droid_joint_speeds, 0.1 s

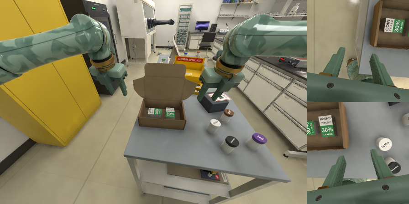R joints 134 38 -110 102 134 -93 79, 530 -168 1065, 21 5 -98, 16 -99 -2, 50. L joints 117 44 -87 103 133 -113 90, 528 193 1068, 21 -5 -98, -13 -99 3, 50. Torso joints 260. Base. Head 6 39. Camera 185 9 1306, 77 8 -63, 11 -99 0

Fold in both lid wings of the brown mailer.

[-0.23, 0.20, 0.30, -0.16, -0.14, 0.09, -0.88, 0.55, -0.24, 0.03, 0.34, -0.19, -0.21, 0.14, -0.89, 0.55, 0.000, 0.000, 0.000, 0.00, 0.00, 0.00]
